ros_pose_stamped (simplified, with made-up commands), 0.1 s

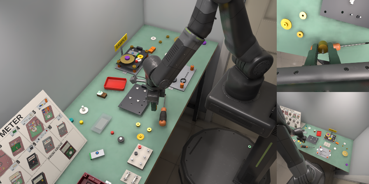R 328 313 93, 0 1 -100, 48 -88 -1, 22. Base. Camera -84 889 947, 45 -51 -73, -79 -61 -5
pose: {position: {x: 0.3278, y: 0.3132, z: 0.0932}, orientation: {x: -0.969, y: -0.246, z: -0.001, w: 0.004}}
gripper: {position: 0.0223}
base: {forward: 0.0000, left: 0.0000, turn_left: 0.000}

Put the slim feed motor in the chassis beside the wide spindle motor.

pose: {position: {x: 0.3309, y: 0.2541, z: 0.0937}, orientation: {x: -0.969, y: -0.246, z: -0.001, w: 0.002}}
gripper: {position: 0.0164}
base: {forward: -0.0001, left: 0.0002, turn_left: 0.000}
